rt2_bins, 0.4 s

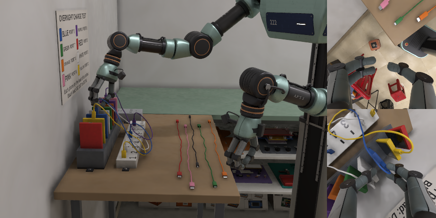R 718 -276 1054, 36 15 -92, 80 47 38, 20, tips 0 -19 146, 12 19 147, -12 18 147. L 449 240 979, 9 -5 -99, -91 -41 -7, 23, tips 0 20 130, 12 -19 131, -12 -19 130. Base. Camera 999 1000 1398, -37 -89 -27, -92 38 1

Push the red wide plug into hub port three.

0 97 153 155 136 127 135 214 128 128 128 128 128 128 128 128 128 128 128 128 128 128 128 210 128 128 128 128 128 128 128 128 128 128 128 128
